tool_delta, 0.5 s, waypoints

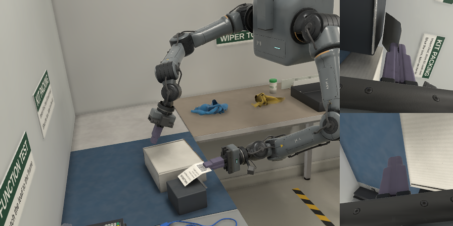R -126 628 1319, -43 89 -14, 85 45 27, 0. L 71 681 1170, -94 4 -33, -4 -100 -1, 0. Base. Camera 797, -4 37 93, 100 10 0

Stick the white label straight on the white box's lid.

R500500500500500500501 L353519510512498500499 B500500500
